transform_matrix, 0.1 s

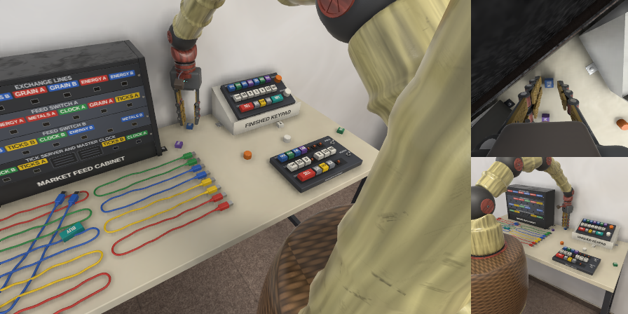R 775 173 40, -1 1 -100, -36 -93 0, 36. Base. Camera -57 274 570, 72 -24 -65, -29 -96 3
matrix: 0.935 -0.355 -0.008 0.775 -0.355 -0.935 0.008 0.173 -0.010 -0.004 -1.000 0.040; gripper: 0.036
base: 0.000 0.000 0.000

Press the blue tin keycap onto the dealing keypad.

matrix: 0.935 -0.355 -0.007 0.776 -0.355 -0.935 0.007 0.173 -0.009 -0.004 -1.000 0.027; gripper: 0.020
